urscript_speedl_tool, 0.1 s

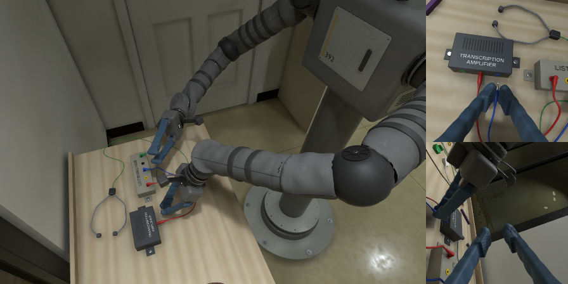R -167 644 469, -25 -11 -96, -12 -98 14, 22. L -137 753 353, -53 83 -15, -28 0 96, 5. Camera 784, 0 78 63, 100 0 0

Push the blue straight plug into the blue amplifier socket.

speedl(in_tool([0.000, 0.000, 0.000, 0.00, 0.00, 0.00]), a=5) # right
rq_move(210) # right
speedl(in_tool([0.023, -0.001, 0.015, 0.00, 0.00, 0.00]), a=5) # left
rq_move(244) # left
